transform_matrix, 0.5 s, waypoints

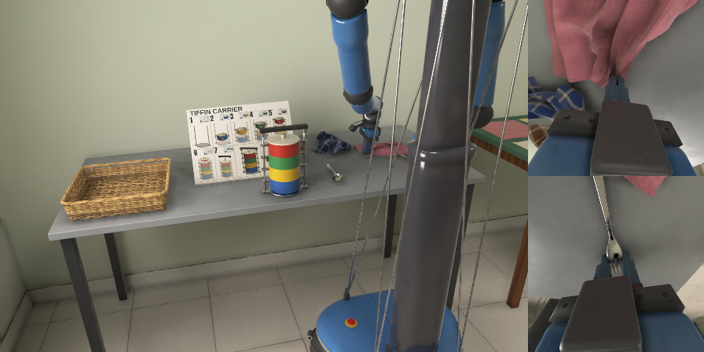R 335 -248 20, 0 1 -100, 32 -95 0, 24. L 508 -76 18, 16 0 -99, -99 1 -16, 2. Base. Camera -1108 702 715, 89 -17 -42, -21 -98 -4
right matrix: 0.947 0.321 0.003 0.335 0.321 -0.947 0.006 -0.248 0.004 -0.005 -1.000 0.020; gripper: 0.024
left matrix: -0.010 -0.988 0.155 0.508 -1.000 0.011 0.003 -0.076 -0.005 -0.155 -0.988 0.018; gripper: 0.002
base: 0.000 0.000 0.000

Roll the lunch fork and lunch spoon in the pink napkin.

right matrix: 0.902 0.431 0.001 0.305 0.431 -0.902 0.002 -0.276 0.002 -0.001 -1.000 0.020; gripper: 0.000
left matrix: -0.010 -0.970 0.242 0.518 -1.000 0.010 -0.002 -0.070 0.000 -0.242 -0.970 0.020; gripper: 0.000
